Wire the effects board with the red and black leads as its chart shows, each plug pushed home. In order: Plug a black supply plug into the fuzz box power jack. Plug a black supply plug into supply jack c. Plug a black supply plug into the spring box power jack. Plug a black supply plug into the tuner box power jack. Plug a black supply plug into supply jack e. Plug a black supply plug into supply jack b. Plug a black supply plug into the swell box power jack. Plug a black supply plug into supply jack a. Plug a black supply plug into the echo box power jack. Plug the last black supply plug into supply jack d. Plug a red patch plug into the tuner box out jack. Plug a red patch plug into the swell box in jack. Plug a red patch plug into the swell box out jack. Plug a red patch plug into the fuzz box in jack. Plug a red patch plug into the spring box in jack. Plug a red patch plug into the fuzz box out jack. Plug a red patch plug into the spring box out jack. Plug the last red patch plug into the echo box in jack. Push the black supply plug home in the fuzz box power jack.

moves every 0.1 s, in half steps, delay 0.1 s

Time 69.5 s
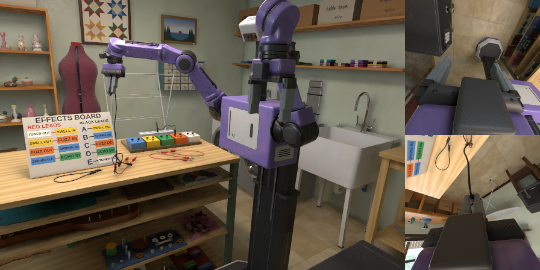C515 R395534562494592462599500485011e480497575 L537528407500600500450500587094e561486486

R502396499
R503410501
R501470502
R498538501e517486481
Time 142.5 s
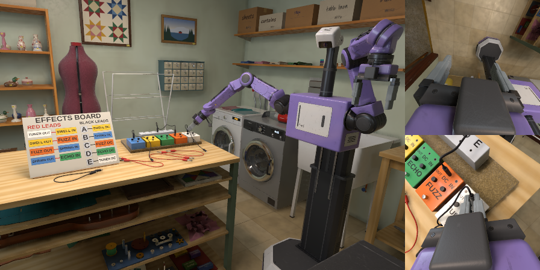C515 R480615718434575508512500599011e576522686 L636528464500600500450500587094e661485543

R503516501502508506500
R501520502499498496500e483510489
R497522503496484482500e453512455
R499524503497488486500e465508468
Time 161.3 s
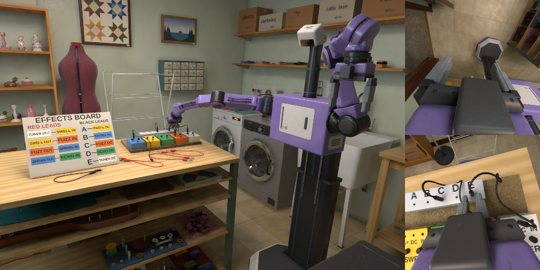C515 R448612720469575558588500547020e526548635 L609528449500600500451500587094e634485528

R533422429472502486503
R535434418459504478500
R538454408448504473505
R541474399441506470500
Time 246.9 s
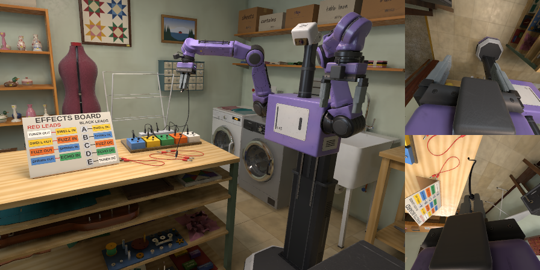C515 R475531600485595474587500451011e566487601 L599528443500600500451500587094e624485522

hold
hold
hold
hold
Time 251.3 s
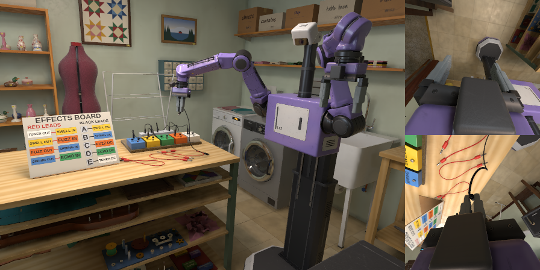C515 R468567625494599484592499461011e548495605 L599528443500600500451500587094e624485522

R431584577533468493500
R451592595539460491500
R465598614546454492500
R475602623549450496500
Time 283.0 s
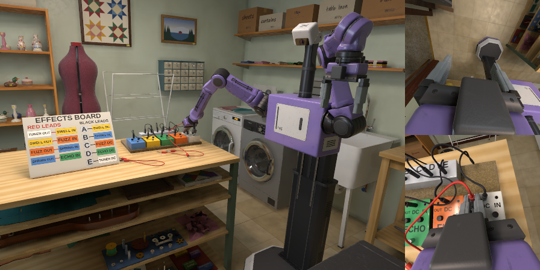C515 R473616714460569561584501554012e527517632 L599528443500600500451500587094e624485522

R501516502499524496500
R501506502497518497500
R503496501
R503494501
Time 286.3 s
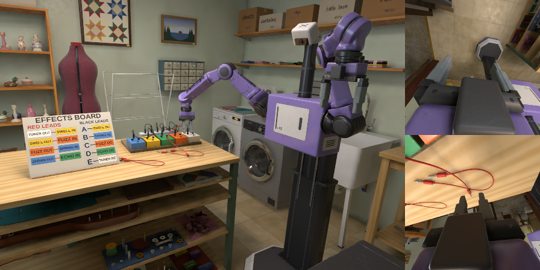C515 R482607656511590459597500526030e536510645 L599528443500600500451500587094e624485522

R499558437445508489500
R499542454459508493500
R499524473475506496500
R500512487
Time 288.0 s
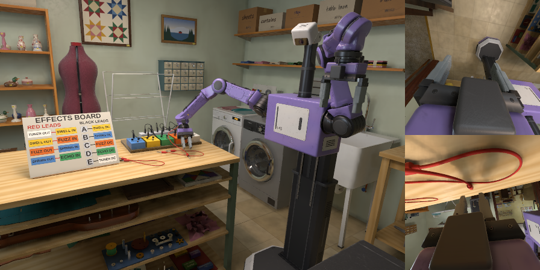C515 R482625637521567428596500528030e530531657 L599528443500600500451500587094e624485522

R504536482
R503526490
R501518496
R499508498501500502500
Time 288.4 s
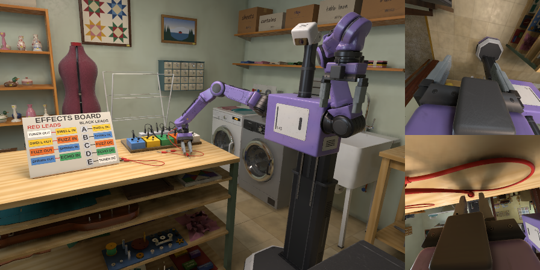C515 R483631633523566429595500530030e528535656 L599528443500600500451500587094e624485522

hold
hold
hold
R500500500500500500470
hold
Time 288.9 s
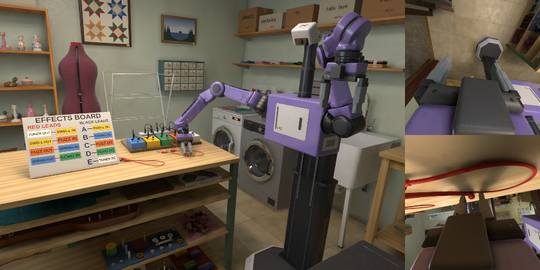C515 R483632633522567429595500530030e527535655 L599528443500600500451500587094e624485522

hold
hold
R502494499
R502486499
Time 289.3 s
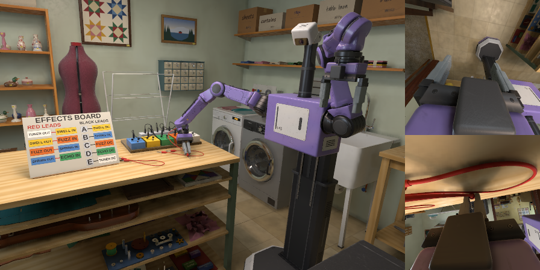C515 R483632633522567429595500530013e527535655 L599528443500600500451500587094e624485522

R498468501502500499500
R495450504504500501500
R487432506511502502500
R476420515523504507500
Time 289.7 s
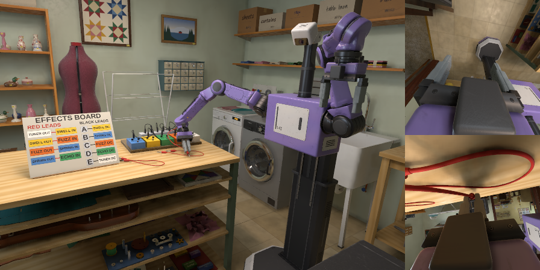C515 R483627633522567430595500530013e528532655 L599528443500600500451500587094e624485522

R460416525539508510500
R444416534553510513500
R434420542564512514500e506420401
R427420546569514516500e504434389
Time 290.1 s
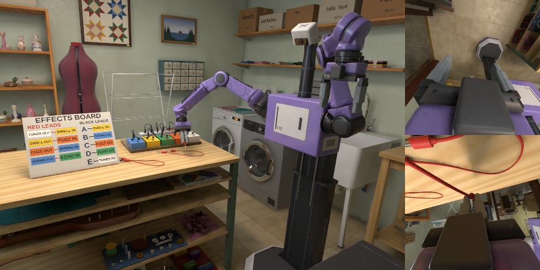C515 R477614637516581443596500526013e531518648 L599528443500600500451500587094e624485522

R424420550571514516500
R425418552572514513500
R425424553572510511500
R423432558570502512500
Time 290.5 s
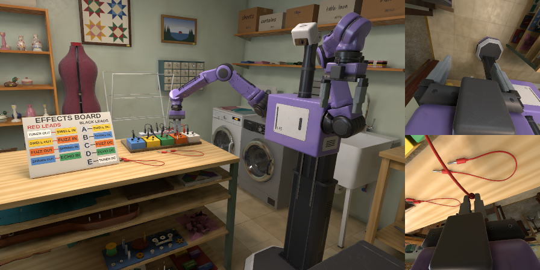C515 R464600645504598479598500518013e532509630 L599528443500600500451500587094e624485522

R419448564566490513500
R411466573562476513500
R405484581556464515500
R401496587552452516500
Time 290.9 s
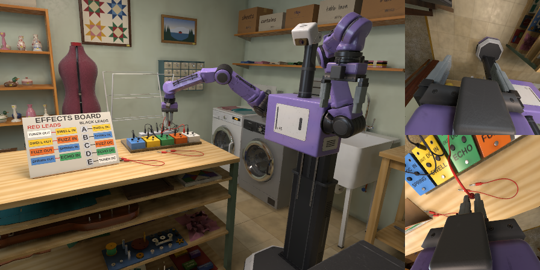C515 R451590656496598517598500521013e528513618 L599528443500600500451500587094e624485522

R406508588546450518500
R412516583540452518500
R425526577531462515500
R439538568521474512500
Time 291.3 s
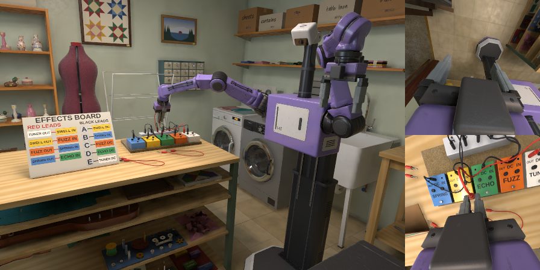C515 R434590669479589540588500547013e523523619 L599528443500600500451500587094e624485522

R455546558511484509500
R468550549
R480544539
R488534527
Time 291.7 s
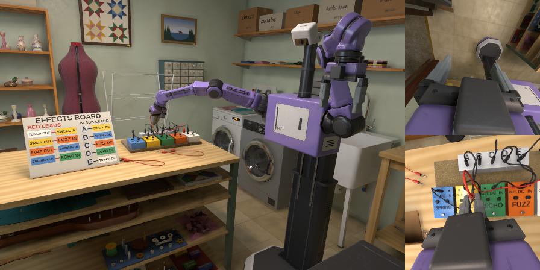C515 R425596679469584545582500557013e519533626 L599528443500600500451500587094e624485522

R493520517
hold
hold
hold
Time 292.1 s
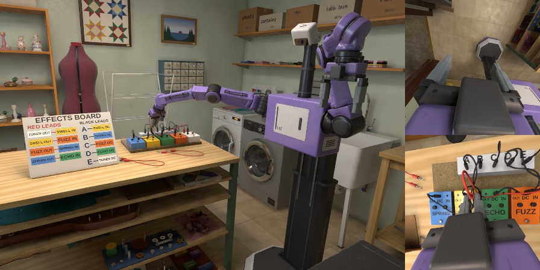C515 R423601683468584545582500557013e518539630 L599528443500600500451500587094e624485522

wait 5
R500502500
hold
hold
hold
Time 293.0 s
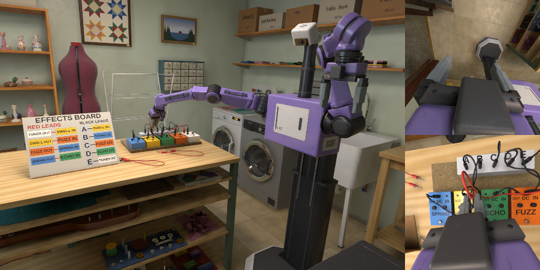C515 R423601683468584545582500557013e518540630 L599528443500600500451500587094e624485522

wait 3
R503500501 B502500500
R505500502 B503500500
R508500504 B504500500
R510500503 B504500500
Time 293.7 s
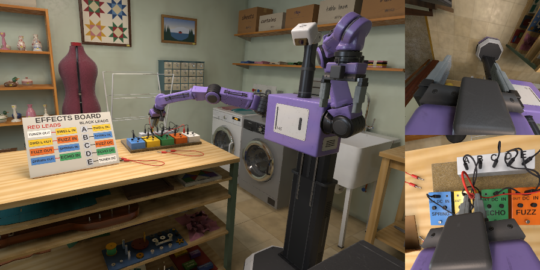C515 R423601683468584545582500558013e517539629 L598528443500600500451500587094e624485522

R513498506 B506500500
R513498508 B506500500
R515500507 B507500500
R515500507 B508500500
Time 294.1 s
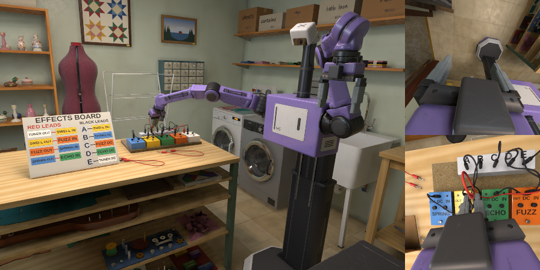C515 R423601683468584545582500558013e516537627 L596528442500600500451500587094e622485520

R518500509 B509500500
R520500510 B510500500
R524500513 B511500500
R525500512 B511500500
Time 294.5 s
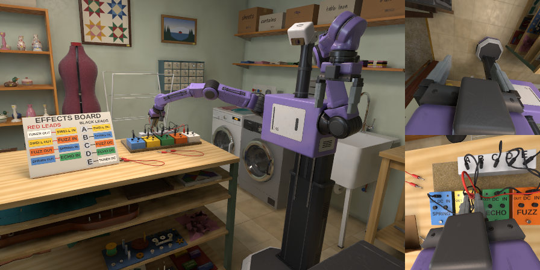C515 R422601683468584545582500558013e514533625 L593528440500600500451500587094e619485519

R525500512 B512500500
R528500514 B513500500
R529500515 B513500500
R529500515 B513500500
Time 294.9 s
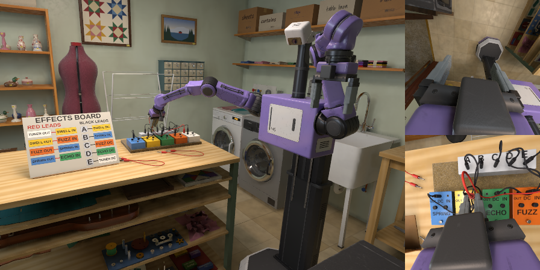C515 R422601683468584545582501558013e511529621 L589528437500600500451500587094e614485516

R531498517 B514500500
R534498518 B515500500
R534500518 B516500500
R534500518 B516500500
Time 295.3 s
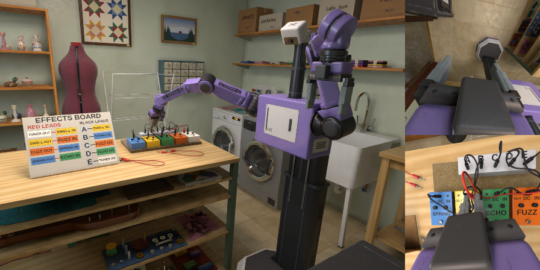C515 R422601683468584545582500558013e507524619 L584528434500600500451500587094e609485513

R536500517 B517500500
R536500519 B517500500
R538500519 B517500500
R538500519 B517500500
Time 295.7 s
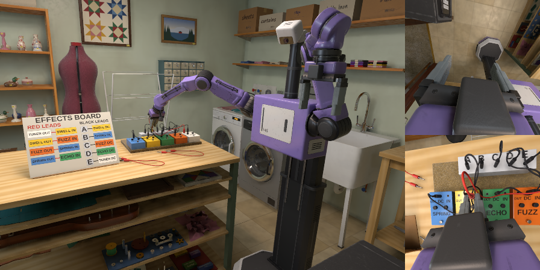C515 R422601683468584545582500558013e503520616 L577528431500600500451500587094e603485510

R538498519 B518500500
R539500520 B518500500
R539500520 B518500500
R539500520 B518500500
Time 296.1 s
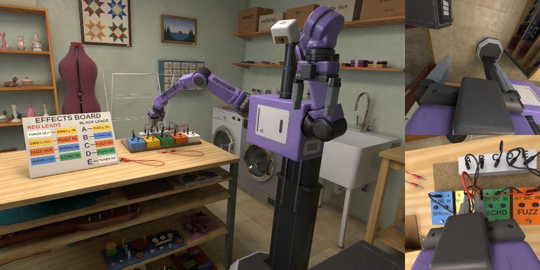C515 R422601683468584545582500558013e499516614 L571528427500600500451500587094e597485506

R539500520 B518500500
R539500520 B518500500
R539500520 B518500500
R539500520 B518500500
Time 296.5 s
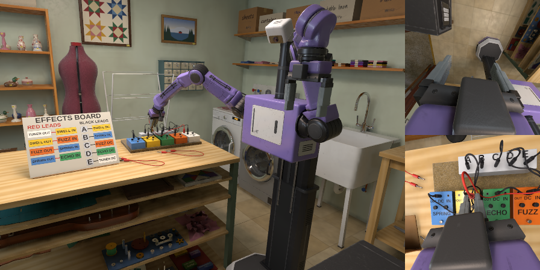C515 R422601683468584545582500558013e495512612 L564528424500600500451500587094e590485503

R539500520 B517500500
R539500520 B517500500
R539500520 B517500500
R537500521 B517500500
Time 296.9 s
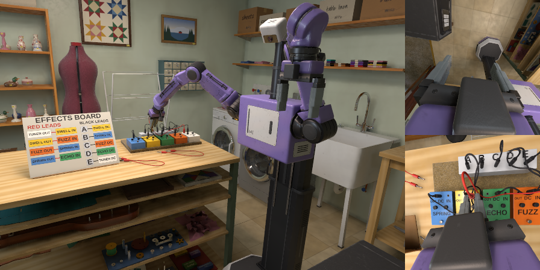C515 R422601683468584545582500558013e492509611 L558528420500600500451500587094e584485499

R536500519 B517500499
R536500517 B517500500
R534500518 B516500500
R534500518 B515500500
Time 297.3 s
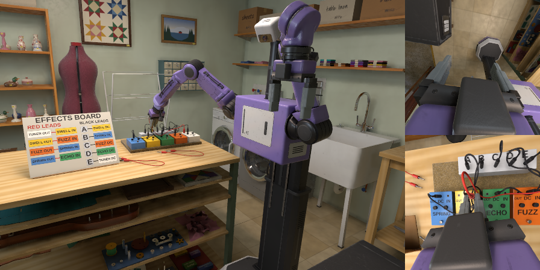C515 R422601683468584545582500558013e488506610 L552528417500600500451500587094e577485496

R534498518 B514500500
R533498516 B514500500
R529498515 B514500500
R528500514 B513500500
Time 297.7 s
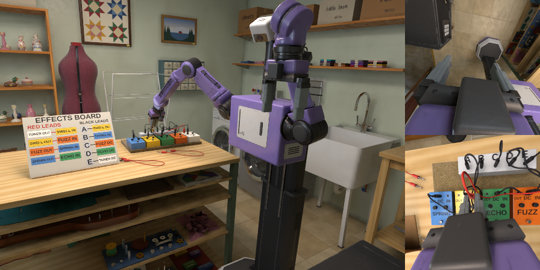C515 R422601683468584545582500558013e486504610 L546528414500600500451500587094e572485493

R526500514 B512500500
R526500514 B512500500
R525500512 B511500500
R523500511 B510500500
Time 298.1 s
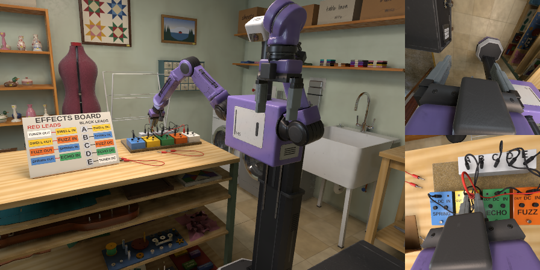C515 R422601683468584545582500558013e484502610 L542528411500600500451500587094e567485490

R521500512 B509500500
R518500511 B508500500
R518500509 B508500500
R515500507 B507500500
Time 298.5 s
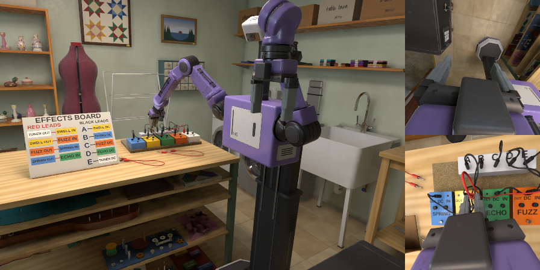C515 R422601683468584545582500557013e483501610 L538528409500600500451500587094e564485488

R513498506 B506500500
R511500507 B505500500
R510498505 B504500500
R510500503 B503500500
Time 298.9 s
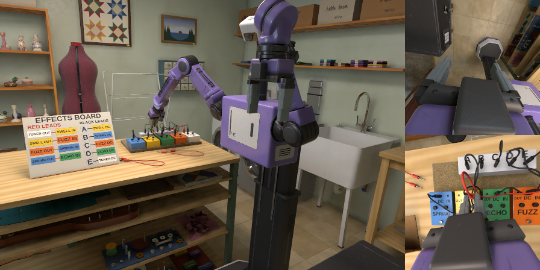C515 R422601683468584545582500557013e482501610 L536528408500600500451500587094e561485487

R507500502
B501500500
hold
hold
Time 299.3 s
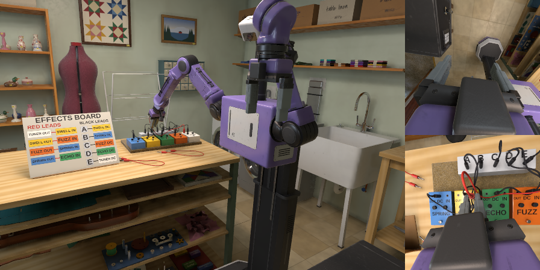C515 R423601683468584545582500557013e482500610 L535528407500600500451500587094e561485486

R500500506494500496500
R501502515486500490500
R501504527476500485500
R504506535469500479500
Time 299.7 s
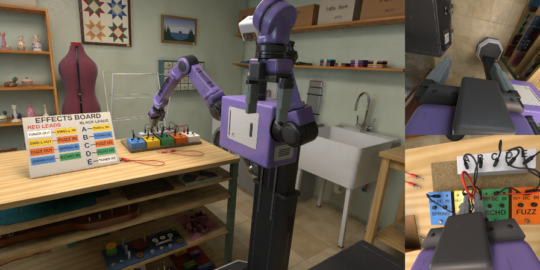C515 R423601684470586542582500557013e482501611 L535528407500600500451500587094e561485486

R502512535464500476500
R500520530464500475500e482564559
R495528523462500475500e476580559
R493532515464500475500
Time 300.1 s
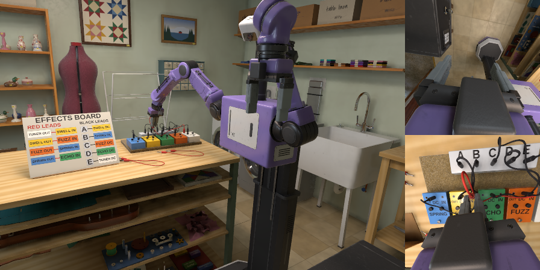C515 R423603689482595525582500557013e481508622 L535528407500600500451500587094e561485486

R491532511464500476500
R493530511469498479500
R492522507478498484500
R487512500487500492500
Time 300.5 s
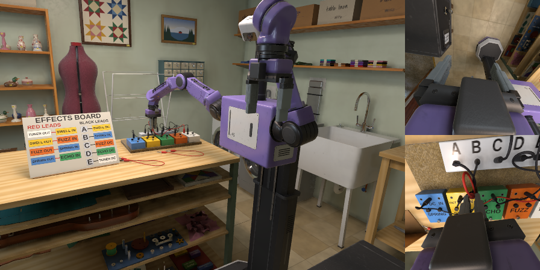C515 R421608692497600504582500557013e477525632 L535528407500600500451500587094e561485486

R485504494
R487502492
R489502493
hold
